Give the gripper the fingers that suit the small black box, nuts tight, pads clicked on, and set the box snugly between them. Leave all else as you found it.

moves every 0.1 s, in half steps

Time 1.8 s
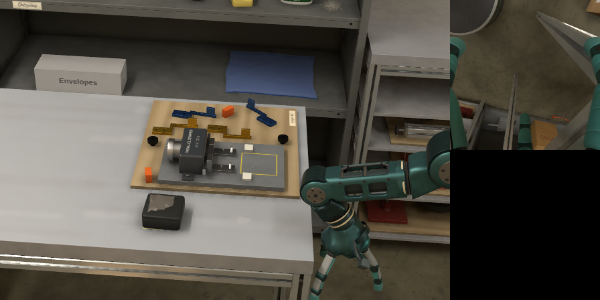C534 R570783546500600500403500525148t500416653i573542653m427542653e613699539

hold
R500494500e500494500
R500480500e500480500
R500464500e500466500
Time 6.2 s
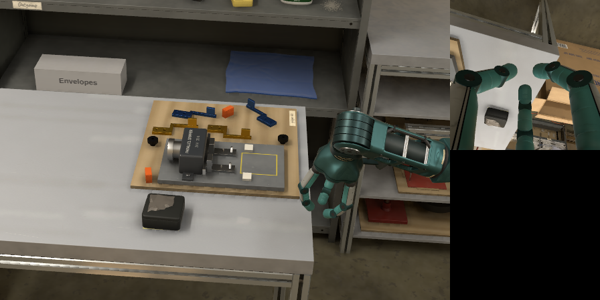C534 R555733546480598507468500405024t500480653i518510652m482510652e624694533

R499500503 B518499427
B519499422
B520498419
B520498417
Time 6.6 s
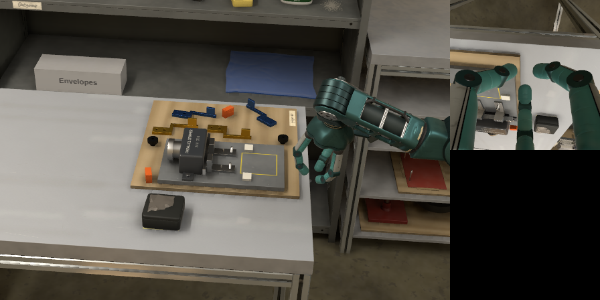C534 R555734576482598511448500415024t500480653i518510652m482510652e620694547

B520498418
B520498421
B519499425
B518499429
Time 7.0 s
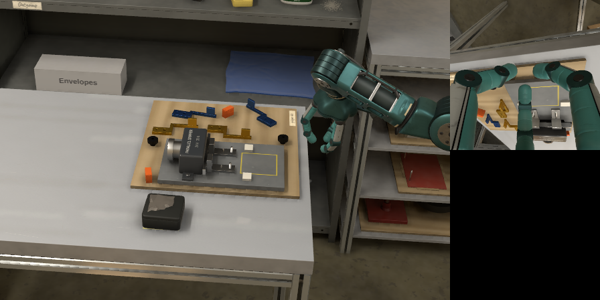C534 R564734609486598515427500431024t500480653i518510652m482510652e619694563

B516499434
B514499441
B512499450
B510499459
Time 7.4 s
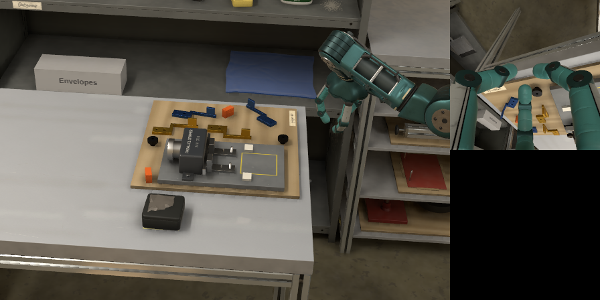C534 R573734626488598517418500443024t500480653i518510652m482510652e620694574

B507499471
R498500497 B505500481
B503500492
B506500500
